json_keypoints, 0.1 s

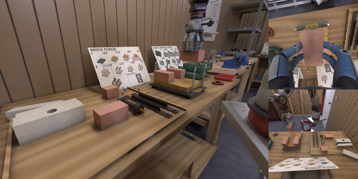R 425 -495 1067, 0 1 -100, 61 79 1, 50, tips 18 -34 146, 18 32 146, -18 32 146, -18 -34 146. Base. Camera 501 288 1096, 30 -89 -34, -95 -32 -1
{"arm": {"points": [425.5, -496.5, 1187.4, 403.7, -523.3, 1067.2, 446.5, -467.6, 1067.6], "thumb": [18.4, -33.9, 146.1], "index": [18.4, 32.4, 146.2], "middle": [-18.4, 32.2, 146.4], "ring": [-18.4, -34.1, 146.2]}, "base": [0.0, 0.0, 0.000]}

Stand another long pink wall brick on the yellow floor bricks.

{"arm": {"points": [408.7, -538.1, 1188.4, 393.8, -561.3, 1068.4, 423.6, -514.5, 1068.5], "thumb": [18.4, -5.6, 136.4], "index": [18.4, -8.7, 129.3], "middle": [-18.4, -9.8, 128.6], "ring": [-18.4, 7.3, 129.5]}}
